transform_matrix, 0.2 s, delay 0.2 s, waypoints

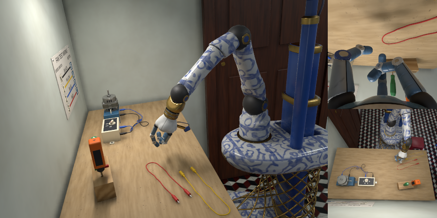R 542 90 93, 43 -12 -89, 54 83 15, 20, tips 0 -34 142, -18 -10 95, 0 0 140. Base. Camera 613 1056 664, -11 -91 -39, -98 16 -10
matrix: -0.722 0.542 0.430 0.542 0.549 0.827 -0.122 0.090 -0.422 0.148 -0.895 0.093; gripper: 0.020; thumb: 0.000 -0.034 0.142; index: -0.018 -0.010 0.095; middle: 0.000 0.000 0.140
base: 0.000 0.000 0.000

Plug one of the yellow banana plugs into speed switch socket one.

matrix: -0.563 0.741 0.367 0.518 0.736 0.651 -0.185 0.132 -0.376 0.166 -0.912 0.091; index: -0.018 -0.010 0.096
base: 0.000 0.001 0.000
